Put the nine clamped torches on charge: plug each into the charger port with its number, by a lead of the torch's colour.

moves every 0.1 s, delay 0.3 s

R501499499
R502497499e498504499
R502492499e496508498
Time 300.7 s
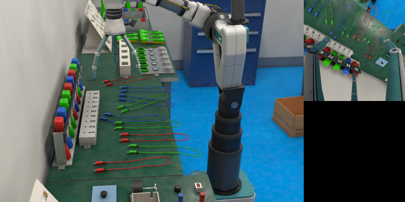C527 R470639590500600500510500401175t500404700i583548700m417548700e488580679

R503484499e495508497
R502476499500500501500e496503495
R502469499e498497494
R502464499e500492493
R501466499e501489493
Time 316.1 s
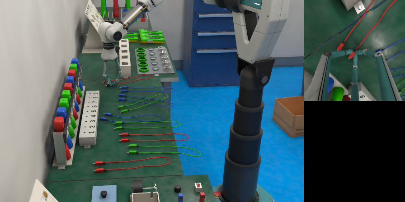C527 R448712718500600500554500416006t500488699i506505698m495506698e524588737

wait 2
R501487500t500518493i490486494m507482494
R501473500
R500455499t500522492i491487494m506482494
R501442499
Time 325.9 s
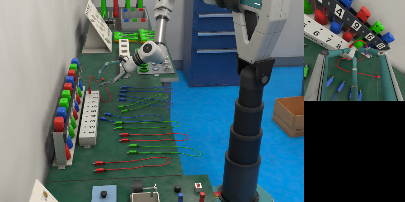C527 R444689679420559504499493600030t500478700i518511700m482511700e529588740

R502492515464538484500
R501493516466540485500
R500494517468541486500e513495506
R499495518470543486500e510497504
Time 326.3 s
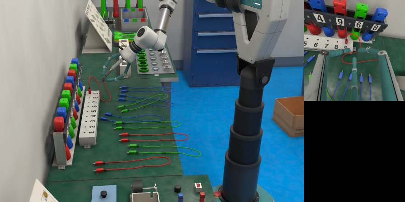C527 R447686685434575503536527589030t500478700i518511700m482511700e537582745

R498496519472544486500e507499502
R498496520474546486500e503500501
R497497521476546485500
R497498521478547485500
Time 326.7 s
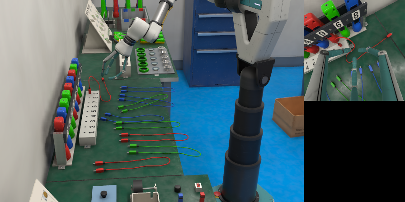C527 R447686691449586502575544550030t500478700i518511700m482511700e541581747

R496498522480548485500
R495498523482549485500
R495498523485550485500
R494499524487550485500
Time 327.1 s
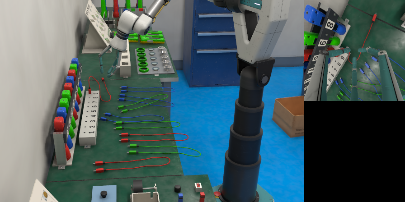C527 R447686698464593502593536494030t500478700i518511700m482511700e540581747

R494500524489550485500
R493500525491551486500
R493500525493552487500
R493501525495552488500
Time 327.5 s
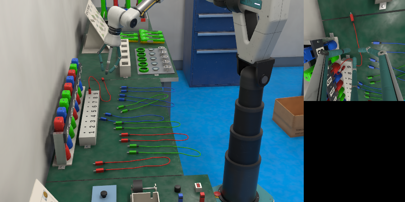C527 R446687706481598501579516441030t500478700i518511700m482511700e536581745

R493502526496553490500
R494502526498553493500
R494502526499553495500
R495503526500554497500
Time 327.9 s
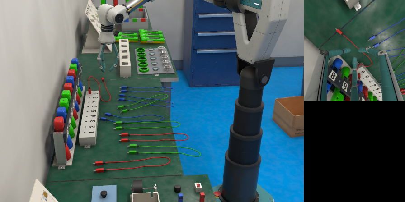C527 R444688714495600500535502406030t500478700i518511700m482511700e530582741

R495503526500554499500
R495504524500554500500
R495504524500554500500
R495504522500554500500
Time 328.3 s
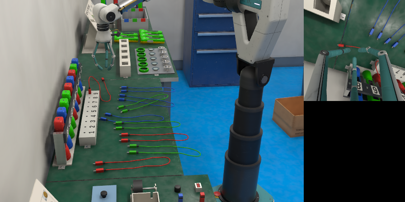C527 R442689723500600500476500403030t500478700i518511700m482511700e527583740

R495504522501554500500e491501495
R496505521501552500500e491500494
R496506520501549501500
R497508518501542501500
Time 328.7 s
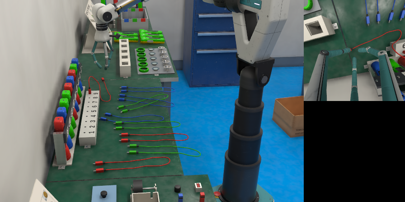C527 R440691730501600500426500433030t500478700i518511700m482511700e526584739

R498509515500533501500
R499507509500522500500
hold
hold
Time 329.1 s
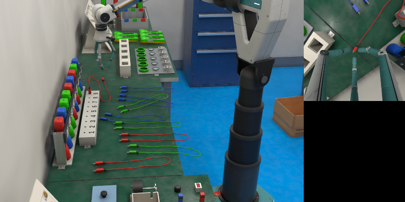C527 R438694736500600500403500475030t500478700i518511700m482511700e524584737

hold
hold
hold
R499507496500491501500
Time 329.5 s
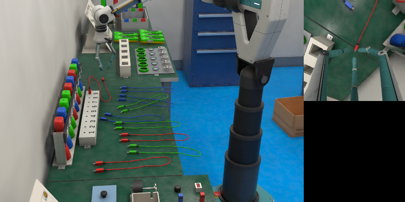C527 R438695738501600500401501485030t500478700i518511700m482511700e523584737

R497516492500483501500
R494524489500477501500
R494527487500475500500
R496527491500481500500
R498526494
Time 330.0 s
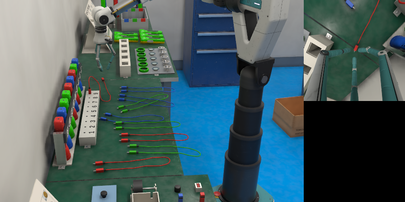C527 R437698736500600500403500475030t500478700i518511700m482511700e521586735

R501521498
R502516499
R502510499
R502505499t500504500i497499500m502498500
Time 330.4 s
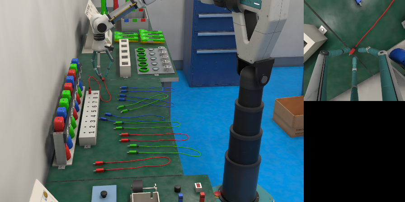C527 R435707734500600500410500457030t500478700i518511700m482511700e516589731

Rt500506500i496497500m504497500
Rt500506500i496497500m504497500
R502499499t500506500i496497500m504497500
Rt500506500i495498500m504497500
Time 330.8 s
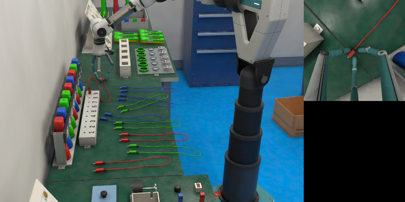C527 R435711734500600500410500456026t500481700i517510700m483510700e515590730

Rt500506500i495498500m505498500
Rt500505498i495497498m505497498
Rt500514494i485490493m516490493
Rt500523490i476484487m526483486
